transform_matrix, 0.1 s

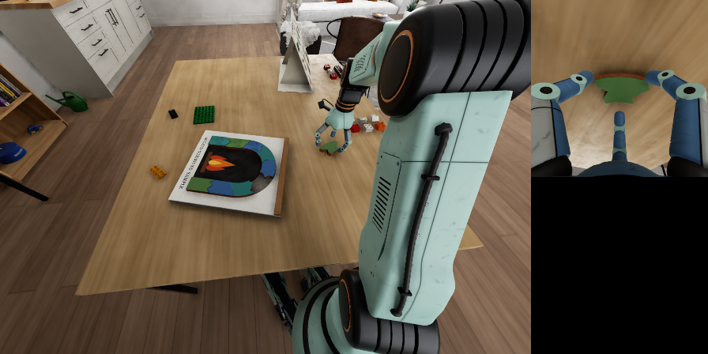R 423 -278 38, 0 0 -100, -35 -94 0, 80, tips 0 -48 147, 41 24 147, -42 24 147. Base. Head -26 54. Camera 73 178 522, 52 -26 -81, -44 -90 0
matrix: 0.938 -0.348 -0.001 0.423 -0.348 -0.938 -0.004 -0.278 0.001 0.004 -1.000 0.038; gripper: 0.080; thumb: 0.000 -0.048 0.147; index: 0.041 0.024 0.147; middle: -0.042 0.024 0.147
base: 0.000 0.000 0.000
head: -0.457 0.951

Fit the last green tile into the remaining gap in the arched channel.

matrix: 0.938 -0.348 0.001 0.423 -0.348 -0.938 -0.004 -0.278 0.002 0.004 -1.000 0.022; index: 0.042 0.023 0.147
